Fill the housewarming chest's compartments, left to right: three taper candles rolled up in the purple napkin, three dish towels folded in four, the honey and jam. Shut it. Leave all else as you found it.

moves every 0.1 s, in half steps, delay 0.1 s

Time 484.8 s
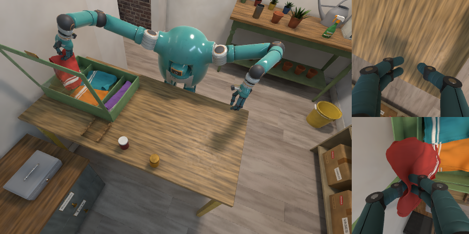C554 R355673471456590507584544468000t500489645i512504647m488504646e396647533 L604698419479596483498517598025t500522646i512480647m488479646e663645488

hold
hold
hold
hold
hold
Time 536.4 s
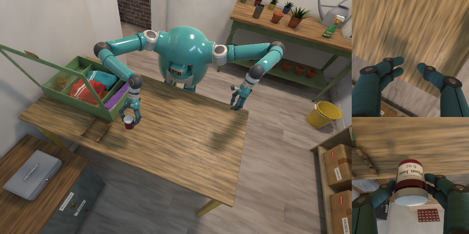C554 R454715396482586453593500464048t500467645i512533646m488532646e412661474 L604698419479596483498517598025t500522646i512480647m488479646e663645488

R518468571
R510470568
R500474566502502501500
R485478563502510501500
R472484558500520500500
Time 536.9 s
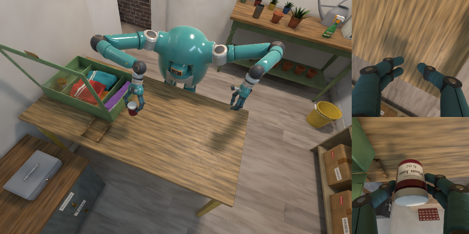C554 R456707414481586453593501463048t500467645i512533646m488532646e407656482 L604698419479596483498517599025t500522646i512480647m488479646e663645488

R457490552500526500500
R445494549500528500500
R438496549502528501500e477486555
R436496548502528501500e478486558
R435494548500528500500e481488561
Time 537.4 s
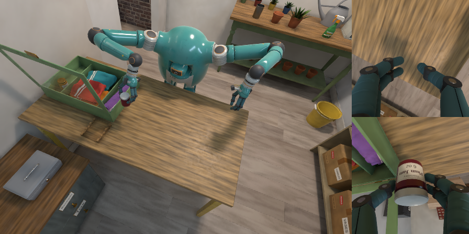C554 R443705428470586459581500442048t500467645i512533646m488532646e401653494 L604698419479596483498517599025t500522646i512480647m488479646e663645488

R435496548500528500500
R433498545500528500500
R433498545500526500500
R433496545500526500500
R433498545502528501500
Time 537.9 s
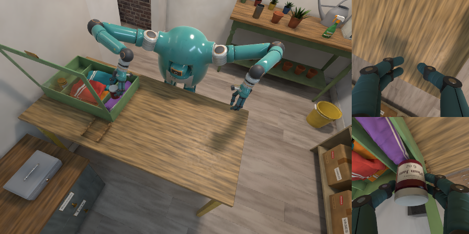C554 R425704441461586467564500423048t500467645i512533646m488532646e396651512 L604698419479596483498517598025t500522646i512480647m488479646e663645488

R432500543502528501500
R431500540500526500500
R430500542500526500500
R432498543499526502500
R430498542499526502500
